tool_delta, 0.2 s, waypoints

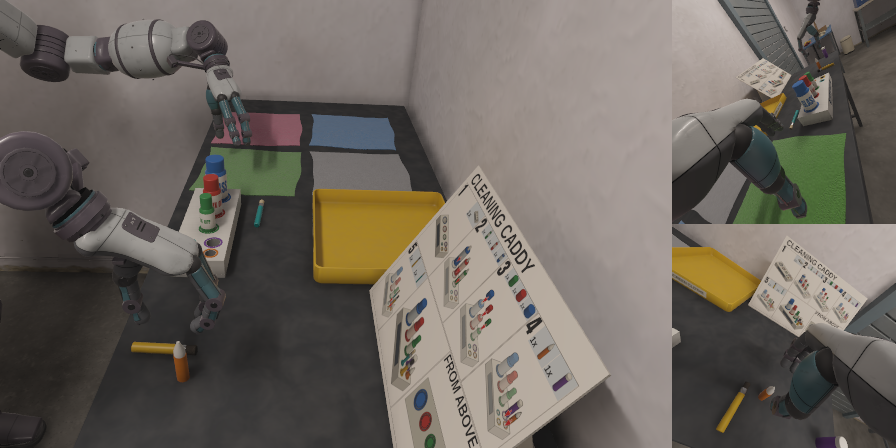R -195 483 516, 1 100 1, 100 -1 2, 56, tips 21 19 153, 30 96 154, 5 96 155. L -236 514 1189, 14 97 -22, -51 26 82, 119, tips 21 14 152, 30 -130 154, 6 -130 154. Base. Camera 611, 3 54 84, 100 -6 0

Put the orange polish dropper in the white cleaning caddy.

R500500506500500500499t500500500i500499500m500500500 L500501500500500499500 B500500500
